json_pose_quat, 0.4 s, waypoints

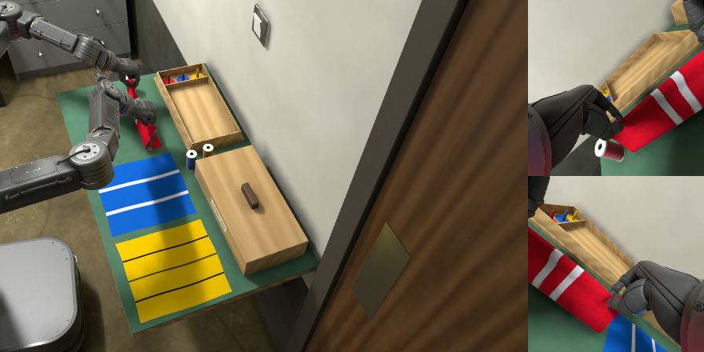R 547 147 93, 14 2 -99, 98 14 15, 0, tips 11 32 104, 16 43 104, 5 38 52, -8 36 47, -18 35 43. L 523 321 94, 15 3 -99, -98 -14 -15, 0, tips 10 -33 103, 15 -43 104, 5 -38 53, -9 -36 47, -18 -35 43. Base. Camera 442 -1048 1335, 25 58 -78, 96 -27 11
{"right": {"position": [0.547, 0.147, 0.093], "rotation": [0.047, 0.652, 0.755, 0.056], "gripper": 0.000, "thumb": [0.011, 0.032, 0.104], "index": [0.016, 0.043, 0.104], "middle": [0.005, 0.038, 0.052], "ring": [-0.008, 0.036, 0.047], "little": [-0.018, 0.035, 0.043]}, "left": {"position": [0.523, 0.321, 0.094], "rotation": [0.058, -0.752, 0.655, -0.047], "gripper": 0.000, "thumb": [0.010, -0.033, 0.103], "index": [0.015, -0.043, 0.104], "middle": [0.005, -0.038, 0.053], "ring": [-0.009, -0.036, 0.047], "little": [-0.018, -0.035, 0.043]}, "base": [0.000, 0.000, 0.000]}

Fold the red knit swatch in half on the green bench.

{"right": {"position": [0.483, 0.139, 0.033], "rotation": [0.054, 0.651, 0.755, 0.063], "thumb": [0.014, 0.045, 0.099], "index": [0.016, 0.033, 0.100]}, "left": {"position": [0.458, 0.313, 0.034], "rotation": [0.065, -0.752, 0.653, -0.054], "thumb": [0.014, -0.043, 0.100], "index": [0.016, -0.033, 0.099], "little": [-0.018, -0.034, 0.043]}, "base": [0.000, 0.000, 0.001]}
